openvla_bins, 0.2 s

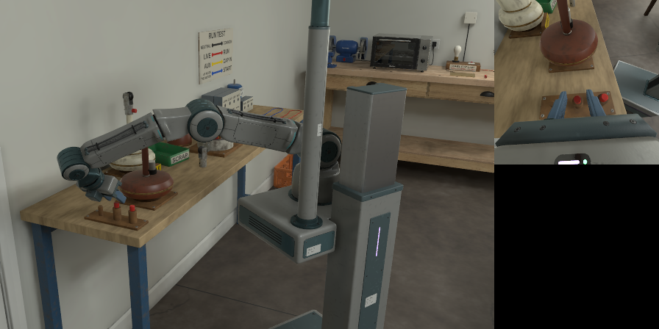R -389 98 1475, 26 45 86, 93 14 -35, 37. Base. Camera 667, 2 -94 -33

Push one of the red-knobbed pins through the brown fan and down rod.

128 129 128 128 128 128 86 128 128 128
